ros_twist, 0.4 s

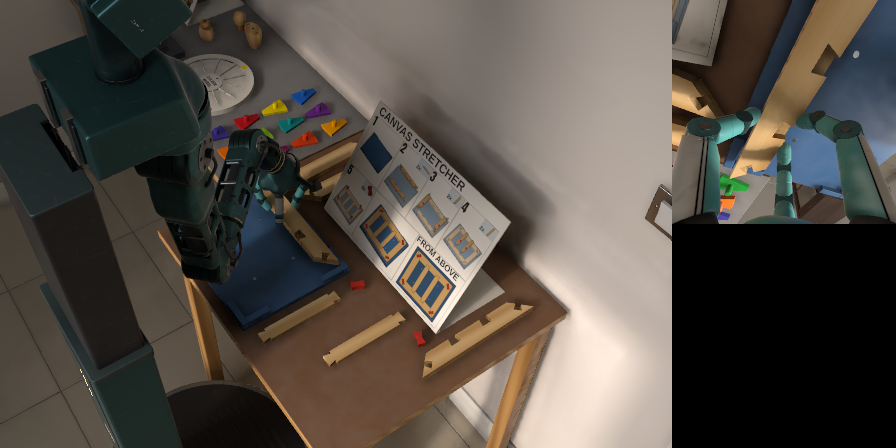R 368 202 46, -5 -1 -100, -100 3 5, 45, tips 0 -39 153, 21 12 152, -25 14 150. Base. Camera -227 -881 1457, 37 53 -76, 82 -57 0

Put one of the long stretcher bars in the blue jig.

twist: {linear: {x: 0.001, y: 0.002, z: -0.012}, angular: {x: 0.00, y: 0.00, z: 0.00}}
gripper: {position: 0.029}
thumb: {thumb_x: 0.000, thumb_y: 0.000, thumb_z: 0.000}
index: {index_x: 0.000, index_y: 0.000, index_z: 0.000}
middle: {middle_x: -0.001, middle_y: 0.002, middle_z: 0.000}
cmd_vel: {linear: {x: 0.000, y: 0.000}, angular: {z: 0.000}}
